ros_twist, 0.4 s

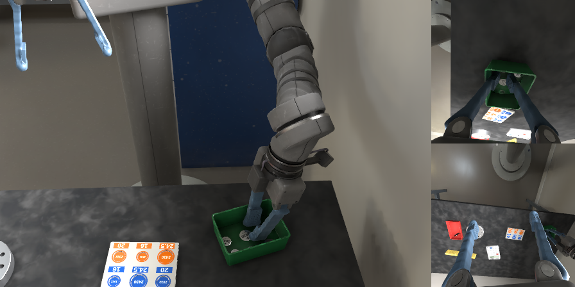R 375 -180 1108, 0 0 -100, 0 100 0, 124. L 637 82 840, -1 -22 -98, 100 -3 0, 16. Camera 1041 -130 1485, -69 23 -69, 32 95 0

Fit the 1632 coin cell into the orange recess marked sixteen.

right_twist: {linear: {x: 0.000, y: 0.000, z: 0.000}, angular: {x: 0.00, y: 0.00, z: 0.00}}
right_gripper: {position: 0.124}
left_twist: {linear: {x: 0.000, y: 0.023, z: -0.003}, angular: {x: 0.16, y: -0.01, z: 0.00}}
left_gripper: {position: 0.016}
